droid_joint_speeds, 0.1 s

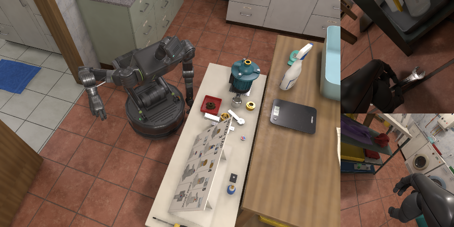R joints 134 147 -58 140 105 -80 3, 263 -471 772, 11 -11 -99, 98 -16 13, 35, tips 15 22 125, 24 72 126, 6 72 125, -10 40 66, -21 39 60. L joints 16 14 -33 37 -77 -26 144, 229 301 18, -9 -6 -99, -81 -57 11, 3, tips 17 -33 107, 18 -57 108, 7 -45 63, -10 -42 56, -22 -42 51. Torso joints 10. Base. Camera 1206 -567 1976, -49 29 -82, 56 83 -4

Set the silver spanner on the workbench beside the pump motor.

[0.00, 0.00, 0.00, 0.00, 0.00, 0.00, 0.00, 0.63, 0.000, 0.000, 0.000, 0.000, 0.000, 0.000, 0.000, 0.000, 0.000, 0.000, 0.000, 0.000, 0.000, 0.000, 0.000, -0.38, 0.15, 0.27, 0.80, 0.70, -0.06, -0.95, 1.00, 0.000, 0.000, 0.000, 0.000, 0.000, 0.000, 0.000, 0.000, 0.000, 0.000, 0.000, 0.000, 0.000, 0.000, 0.000, 0.000, 0.000, 0.000, 0.00]
